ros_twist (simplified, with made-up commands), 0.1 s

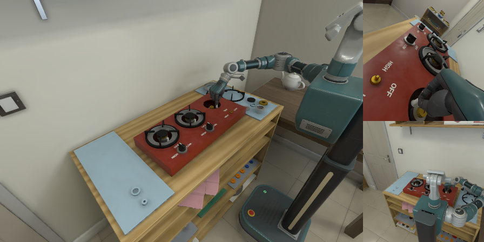R 543 27 946, 1 8 -100, 9 99 8, 0, tips 13 43 124, 16 52 126, 6 45 64, -10 43 57, -22 42 51. Base. Camera 14 862 1558, 57 -55 -61, -72 -69 -4

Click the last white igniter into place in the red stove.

twist: {linear: {x: 0.000, y: 0.000, z: 0.000}, angular: {x: 0.00, y: 0.00, z: 0.00}}
gripper: {position: 0.000}
thumb: {thumb_x: 0.000, thumb_y: 0.000, thumb_z: 0.000}
index: {index_x: 0.000, index_y: 0.000, index_z: 0.000}
middle: {middle_x: 0.000, middle_y: 0.000, middle_z: 0.000}
ring: {ring_x: 0.000, ring_y: 0.000, ring_z: 0.000}
little: {little_x: 0.000, little_y: 0.000, little_z: 0.000}
cmd_vel: {linear: {x: 0.000, y: 0.000}, angular: {z: 0.00}}
